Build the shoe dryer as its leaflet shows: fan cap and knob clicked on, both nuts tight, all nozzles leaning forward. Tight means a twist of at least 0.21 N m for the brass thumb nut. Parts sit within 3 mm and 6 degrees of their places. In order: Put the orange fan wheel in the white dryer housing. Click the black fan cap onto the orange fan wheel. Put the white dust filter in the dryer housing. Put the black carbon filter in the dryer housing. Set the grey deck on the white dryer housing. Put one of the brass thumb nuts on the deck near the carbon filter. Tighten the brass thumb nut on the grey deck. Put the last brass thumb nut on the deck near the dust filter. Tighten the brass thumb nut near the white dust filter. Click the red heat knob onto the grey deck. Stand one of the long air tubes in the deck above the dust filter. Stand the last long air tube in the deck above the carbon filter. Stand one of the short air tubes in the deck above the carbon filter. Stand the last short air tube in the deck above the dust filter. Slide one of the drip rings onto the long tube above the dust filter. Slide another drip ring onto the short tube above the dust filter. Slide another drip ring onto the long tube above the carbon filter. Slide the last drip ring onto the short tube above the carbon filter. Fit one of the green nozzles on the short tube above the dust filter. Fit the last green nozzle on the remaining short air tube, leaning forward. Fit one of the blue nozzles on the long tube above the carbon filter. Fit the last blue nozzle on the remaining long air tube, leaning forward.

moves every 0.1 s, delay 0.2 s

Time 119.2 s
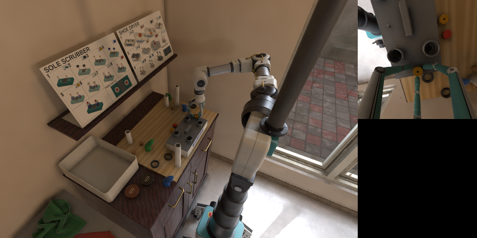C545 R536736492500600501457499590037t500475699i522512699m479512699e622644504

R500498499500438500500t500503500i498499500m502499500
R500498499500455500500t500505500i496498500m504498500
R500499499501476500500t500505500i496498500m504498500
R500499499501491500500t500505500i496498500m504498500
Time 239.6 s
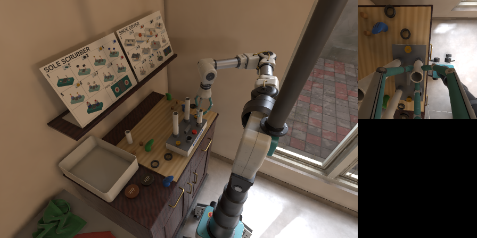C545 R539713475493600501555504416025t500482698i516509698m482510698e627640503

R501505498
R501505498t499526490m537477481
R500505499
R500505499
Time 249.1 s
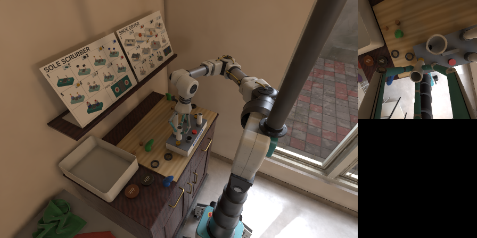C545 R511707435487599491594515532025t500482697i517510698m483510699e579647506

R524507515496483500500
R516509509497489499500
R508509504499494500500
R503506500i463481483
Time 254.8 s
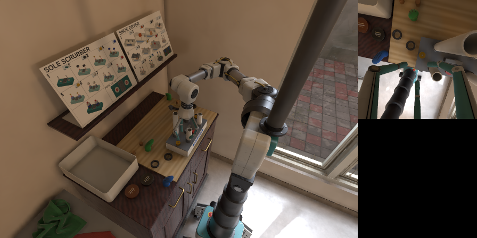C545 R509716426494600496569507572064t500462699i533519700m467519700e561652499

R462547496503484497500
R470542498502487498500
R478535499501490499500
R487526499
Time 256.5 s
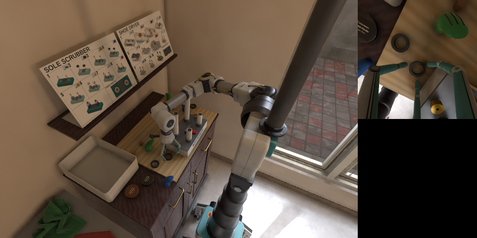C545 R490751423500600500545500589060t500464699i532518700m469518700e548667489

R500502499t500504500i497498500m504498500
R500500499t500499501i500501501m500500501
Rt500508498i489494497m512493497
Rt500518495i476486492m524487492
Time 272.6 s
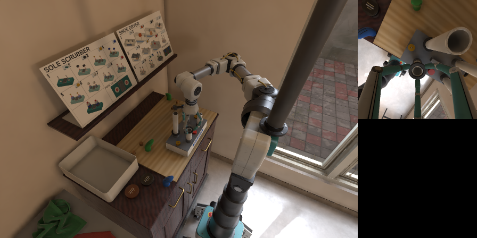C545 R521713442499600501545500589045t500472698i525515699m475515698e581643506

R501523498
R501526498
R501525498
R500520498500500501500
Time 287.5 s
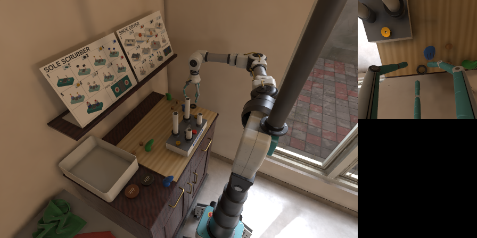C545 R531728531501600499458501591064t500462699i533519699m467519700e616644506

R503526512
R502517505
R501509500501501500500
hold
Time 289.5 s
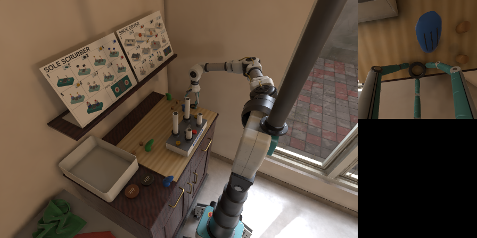C545 R533752541499600500460500592053t500467700i529517700m472516700e611650506

Rt500506499i492495498m508495498
Rt500515496i480488494m521488493
Rt500524492i469482488m531482487
hold
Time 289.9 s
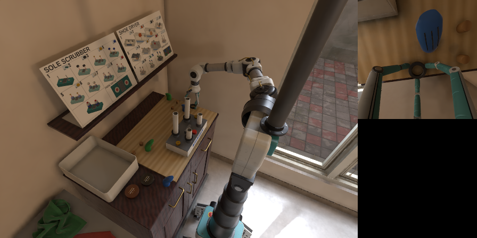C545 R533753541499600500460500592047t500470700i527516700m475515700e611651506

R501497498m529482489
R501489497
R501478494
R503465483
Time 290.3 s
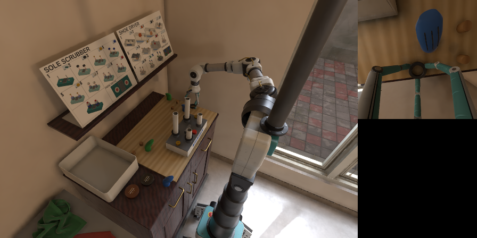C545 R533753541499600500460500592044t500472698i526515699m477515699e611651506

R507457469
R511454455
R512454447
R513456442
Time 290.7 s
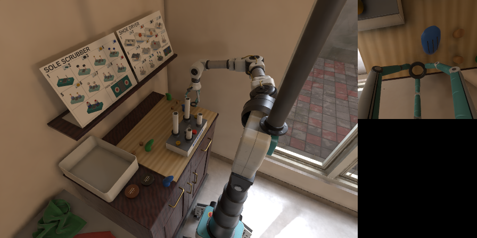C545 R535741534499600500460499592044t500472698i526515699m477514699e619645505

R513458440
R514459439
R514460438
R513460438
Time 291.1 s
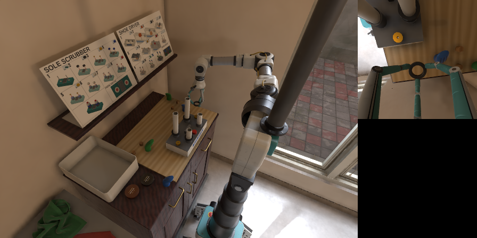C545 R539725514499600501460499592044t500472698i526515699m477514699e629640502

R512462438
R507467439
R500473442
R491484452t500521494i469483488m529482488
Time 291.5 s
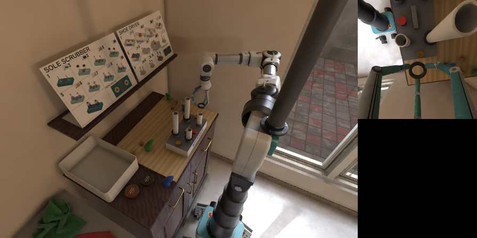C545 R544713495499600501460499592044t500472698i526515699m477514699e633637501

R484493464
R485502478499501499500
R491506489
R497506495
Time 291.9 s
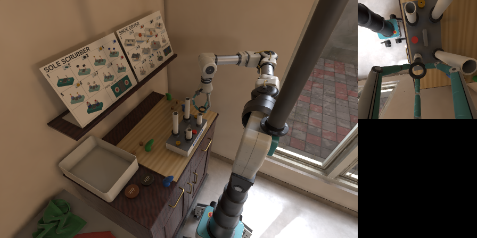C545 R541706476499600500460499592044t500471698i525515699m476514699e624640504

R499503498
R500501498
hold
hold
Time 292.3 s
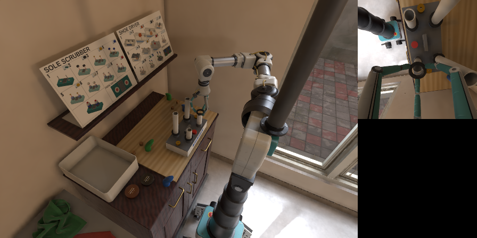C545 R539708475500600500461500592044t500471698i525515699m476514699e622640504

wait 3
R500501499500500501500
R500503499
R501505498500500501500
R500505498500500501500
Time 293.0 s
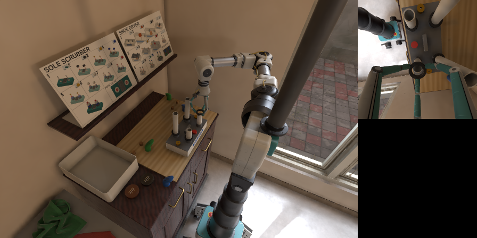C545 R539709475499600500461500592044t500471698i525515699m476514699e623640504

R500505498
R500505498
R501505498
R501504498
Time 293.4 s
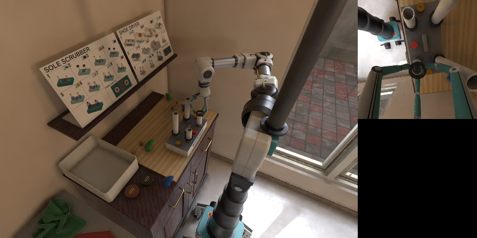C545 R539711475498600500461500592044t500471698i525515699m476514699e623641504

hold
R500501498
hold
hold
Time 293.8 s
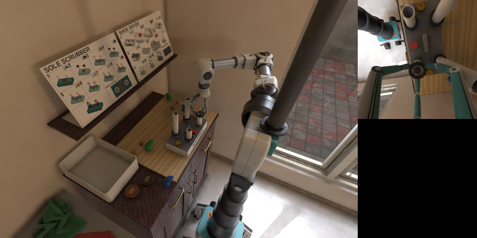C545 R539713475498600500461500592044t500471698i525515699m476514699e624641504

hold
R501509499
R500519499
R500528499
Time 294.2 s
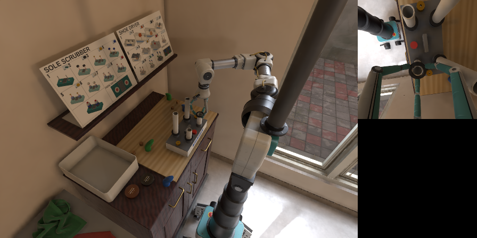C545 R539713475498600500461500592044t500471698i525515699m476514699e624641504

R500529498
R501525498
R501519498
R500514498
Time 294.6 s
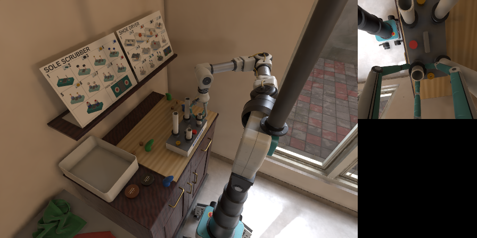C545 R539722475499600499461500592044t500471698i525515699m476514699e623643504

R500511498
R500507498
hold
hold
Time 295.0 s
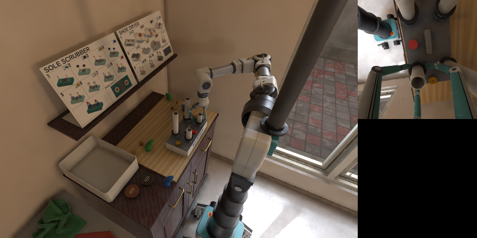C545 R539729475498600500461500592044t500471698i525515699m476514699e623644504

hold
R500498499t500516496i476487492m523487492
R500497499t500505499i492496498m508495498
Rt500499500i501500500m499500500
Rt500499500i501501500m499500500
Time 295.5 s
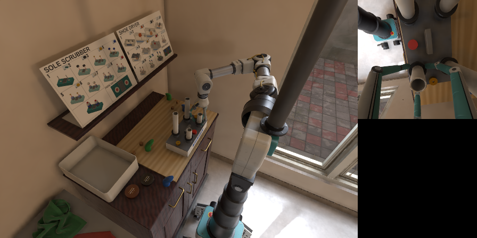C545 R539729475498600500461500592045t500471698i525515699m476514699e623644504

Rt500499500i501501500m499501500
Rt500498500i501501500m499501500
Rt500497500i503501500m498501500
Ri502501500m498501500
Ri502501500m496502500
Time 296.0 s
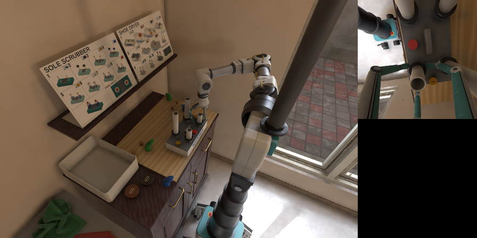C545 R539729475498600500461500592051t500468698i528517699m474516699e623644504

R501497498t500498500
R501490498t500498501
R500480498t500497501i502501500m498501500
R500469498
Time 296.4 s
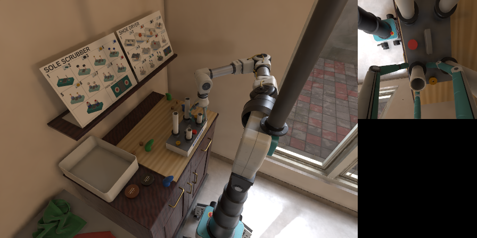C545 R539729475498600500461500592056t500466698i530518699m470518699e623644504

R499460496501498500500
R497451492502496500500e498489502
R492445488502494500500e488490504
R479444484501492500500e470493507
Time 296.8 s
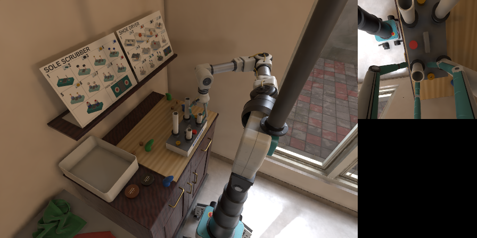C545 R539720475498600500461499592061t500463699i532519699m469519699e623642504

R467447481501491499500
R454452479500490499500
R447458477499491499500
R444464474499490499500
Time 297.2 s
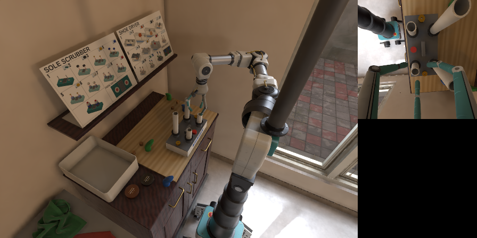C545 R531698469498600502451497587061t500463699i532519699m468519699e606640507

R443471470499490499500
R442481467499489499500e432487491
R441493466499489500500
R443509467500489500500e443493484
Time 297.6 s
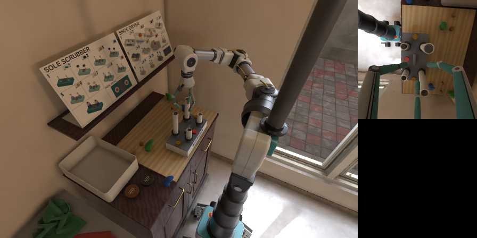C545 R513687462499600500442500581061t500463699i532519699m468519699e585638507

R445525469500489500500e448503482
R450538473500488501500e457512482
R455547477500488501500
R460552480501489501500
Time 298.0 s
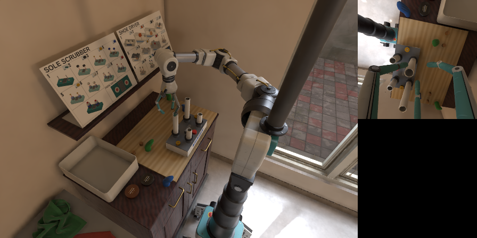C545 R489690449501600499430502571061t500463699i532519699m468519699e557637499

R464555482501490501500
R467555484501490502500
R471551485500491502500
R478544488500493501500
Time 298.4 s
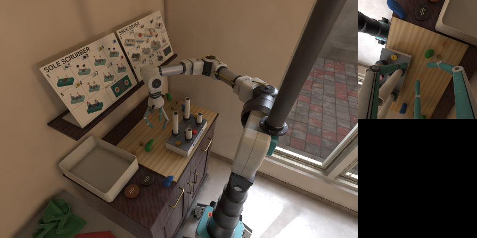C545 R476707443502600500421501562061t500463699i532519699m468519699e547643493

R484536491500495501500
R490527494
R495518496
R499509498500499501500
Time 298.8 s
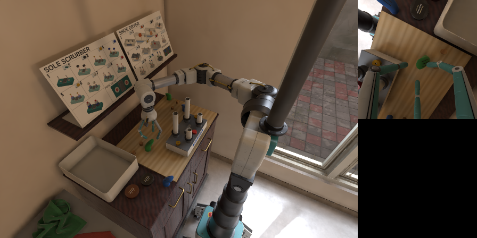C545 R466724438501600500416501554061t500463699i532519699m468519699e540651487

hold
hold
hold
R500507499501500501500
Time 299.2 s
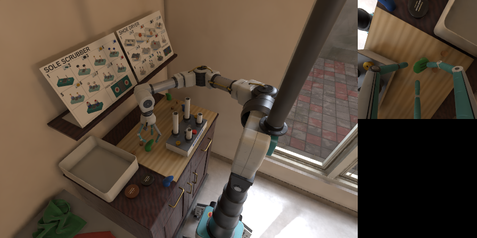C545 R465729438500600500415501553061t500463699i532519699m468519699e539653486

R499516499
R494525498
R488529498
R483530498
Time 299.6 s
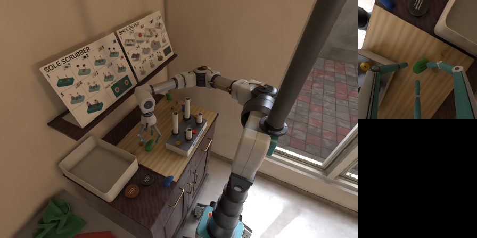C545 R465733438500600500415499553061t500463699i532519699m468519699e539655486

R482529498
R487526498
R493522498t500503500i499499500m502499500
R498517499t500508500i494496500m506496500
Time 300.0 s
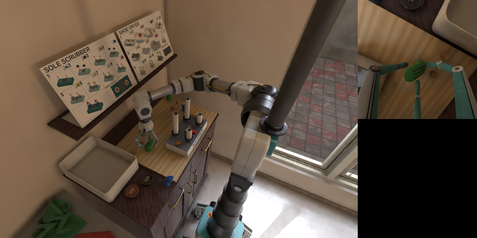C545 R460743438500600500415500552061t500463699i532519699m468519699e536659482

R500512499t500512500i491494500m510494500
R500506499t500512500i491494500m510494500
Rt500505500i492495500m503498500
Rt500501500i497498500m503498500
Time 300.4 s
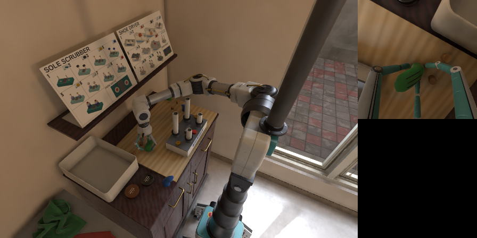C545 R458750438500600500415500552046t500471699i526515699m474515699e535663480

Rt500510497i490495497m512493497
Rt500519494i480489493m522487492
Rt500520494i477487492m524486491
Rt500519494i477487492m524486491
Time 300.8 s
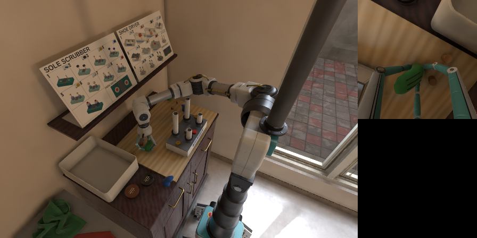C545 R457751438500600500415499553035t500477699i521512699m479512699e535663480

Ri476486491m524485491
Rt500519494m525485490
Ri475485490m526484490
R501500499t500520494
Rt500520493i474485489m527483489
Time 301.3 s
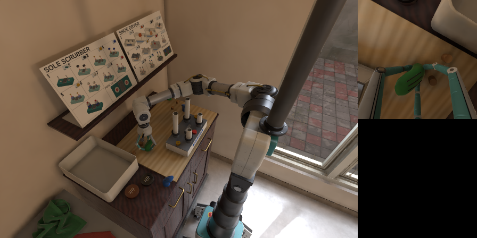C545 R457751438499600500415499553033t500478698i521512699m480512699e535663480

Rt500521493i473485489
Ri472484489m528482488
Rt500522493
Ri471483488m529482487
R501494499t500523492i470483488m530481487
R502484498500501500500i469483487
